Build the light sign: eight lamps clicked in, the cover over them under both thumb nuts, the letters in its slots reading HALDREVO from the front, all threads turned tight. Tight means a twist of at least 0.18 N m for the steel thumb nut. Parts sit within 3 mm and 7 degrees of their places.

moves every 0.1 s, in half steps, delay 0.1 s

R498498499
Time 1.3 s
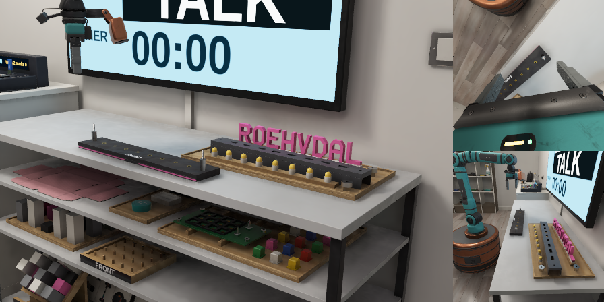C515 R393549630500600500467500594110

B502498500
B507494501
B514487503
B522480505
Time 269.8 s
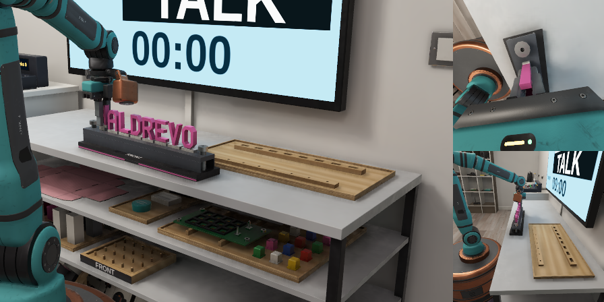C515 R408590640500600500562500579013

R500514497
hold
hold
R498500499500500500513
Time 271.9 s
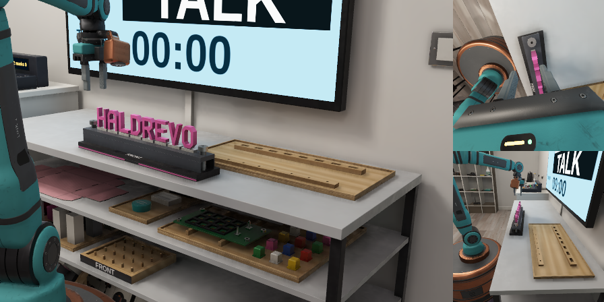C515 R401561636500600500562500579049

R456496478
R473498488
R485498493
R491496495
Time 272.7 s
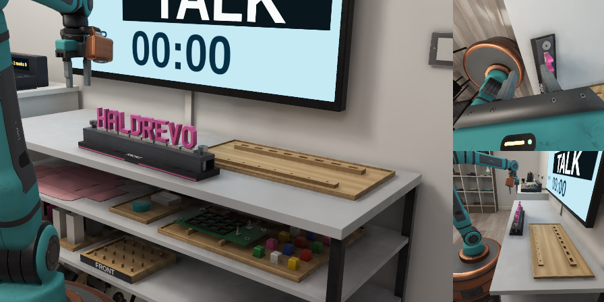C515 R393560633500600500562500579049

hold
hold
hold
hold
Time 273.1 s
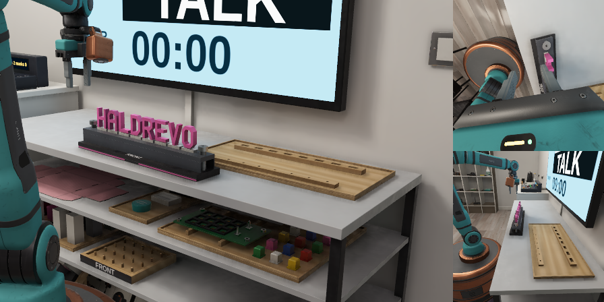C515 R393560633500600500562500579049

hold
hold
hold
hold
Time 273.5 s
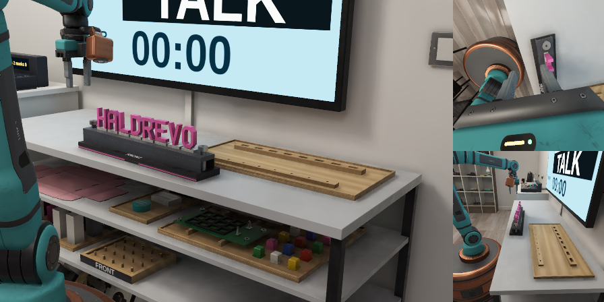C515 R393560633500600500562500579049

done
